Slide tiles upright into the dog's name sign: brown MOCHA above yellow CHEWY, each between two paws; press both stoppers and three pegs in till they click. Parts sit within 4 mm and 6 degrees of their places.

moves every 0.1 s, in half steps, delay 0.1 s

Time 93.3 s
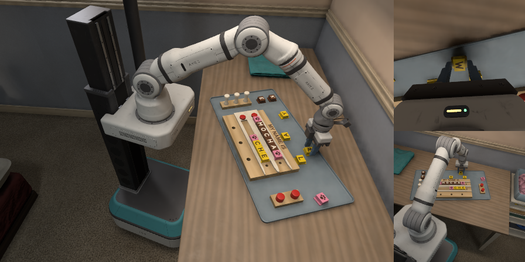C545 R614701422499600500510500400035e541588438

hold
hold
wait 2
R499492498500500500490
R497480497500498500500
R487454490500486500500
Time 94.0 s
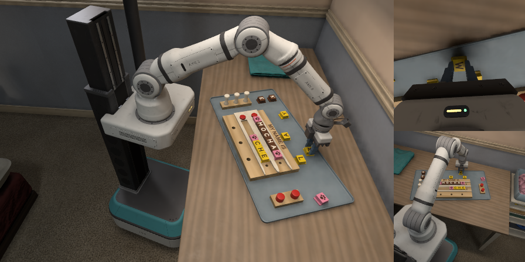C545 R614700422499600500510500400027e541588438

R473434481500470500500
R449436463500446500500
R430456447500426500500
R419478437500412500500
R414492434500406500500
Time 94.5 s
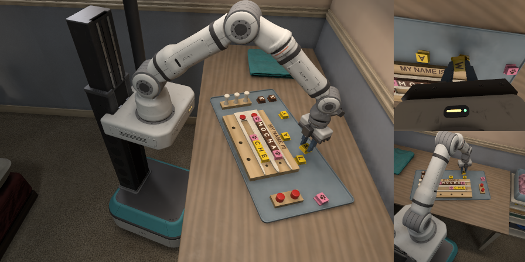C545 R603688413500600500550500413027e532576435

R411498433499404503500
R411500433499402503500
R413500433498402501500
R414504434500404500500
R424512443500416500500
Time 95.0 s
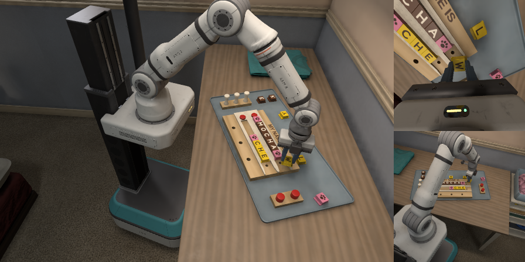C545 R580688397500600500598500480027e520566427

R437522453498432501500
R461522469498456501500
R480514484498476501500
R494506496500490500500
R497502499
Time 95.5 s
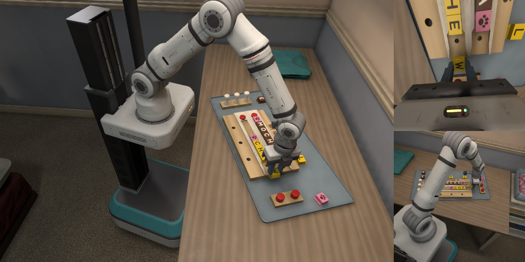C545 R569692388499600499597501523027e515565421

hold
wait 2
R500502500
R499506503
R498514510
R495520519503500501500
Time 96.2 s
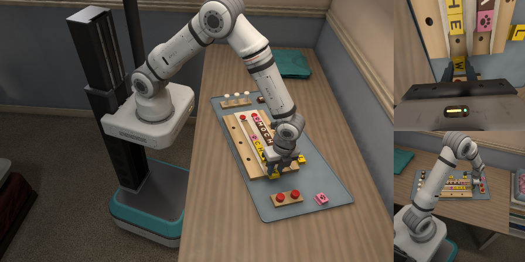C545 R569693388500600500597500524027e515565420

R494518531
R490512539
R489504546
R487504547
R489504546
